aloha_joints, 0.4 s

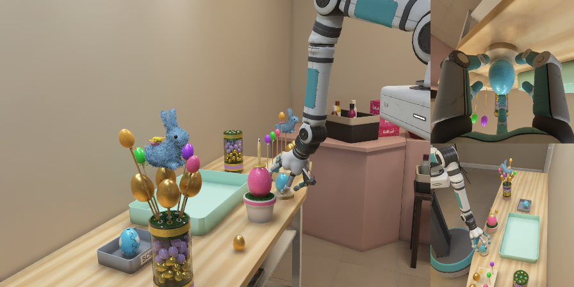R joints 57 62 111 0 -30 -36, 370 -476 63, 32 -50 -80, 85 -22 48, 85, tips 0 -50 147, 48 -16 147, 30 41 147, -30 41 146, -48 -16 147. Torso joints 827. Base. Camera 462 848 507, 12 -97 -22, -99 -11 -4
[0.994, 1.090, 1.932, -0.002, -0.518, -0.630, 0.54, 0.000, -0.050, 0.147, 0.048, -0.016, 0.147, 0.030, 0.041, 0.147, -0.030, 0.041, 0.146, -0.048, -0.016, 0.147, 0.827, 0.000, 0.000, 0.000]

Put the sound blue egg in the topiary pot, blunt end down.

[0.993, 1.108, 1.910, 0.003, -0.510, -0.631, 0.45, 0.000, -0.042, 0.147, 0.040, -0.013, 0.147, 0.025, 0.035, 0.147, -0.025, 0.035, 0.147, -0.040, -0.013, 0.147, 0.827, 0.000, 0.000, 0.000]
